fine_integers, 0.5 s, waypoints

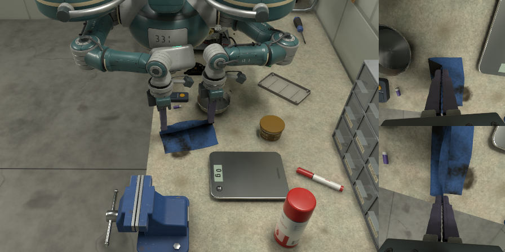R 334 -11 970, -1 0 -100, 97 23 -1, 2. L 300 136 970, 0 -2 -100, 97 23 0, 2. Camera 1106 71 1735, -71 0 -71, -1 100 0
33430,-1065,96989,-19421,-24611,50,196,29951,13634,96969,19378,24597,-218,220

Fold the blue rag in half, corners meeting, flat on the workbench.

37315,153,94450,-19356,-24749,-35,107,33687,14664,94463,19100,24644,-163,291
